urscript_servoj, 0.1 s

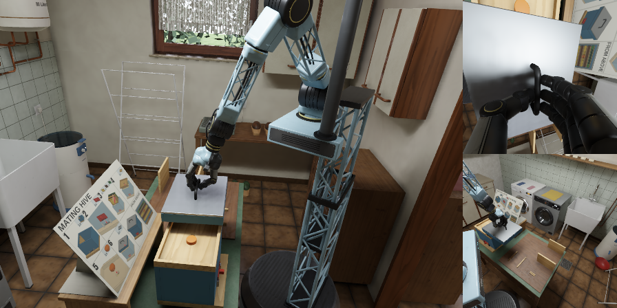R joints -87 42 -24 127 -58 -3 98, 343 500 355, 30 16 -94, 81 48 34, 6, tips 0 -21 175, 30 8 178, 0 9 177, -30 9 178. Torso joints 831. Camera -323 1296 1012, 48 -76 -45, -83 -56 6
servoj([-1.5142, 0.7267, -0.4124, 2.2245, -1.0052, -0.0494, 1.7145])
rq_move(245)
set_thumb([0.000, -0.021, 0.175])
set_index([0.030, 0.008, 0.178])
set_middle([0.000, 0.009, 0.177])
set_ring([-0.030, 0.009, 0.178])
set_torso([0.831])

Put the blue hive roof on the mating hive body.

servoj([-1.4652, 0.7193, -0.2607, 2.1478, -0.9744, 0.0786, 1.7237])
rq_move(255)
set_thumb([0.000, 0.002, 0.165])
set_index([0.030, -0.006, 0.172])
set_middle([0.000, -0.002, 0.172])
set_ring([-0.030, -0.003, 0.173])
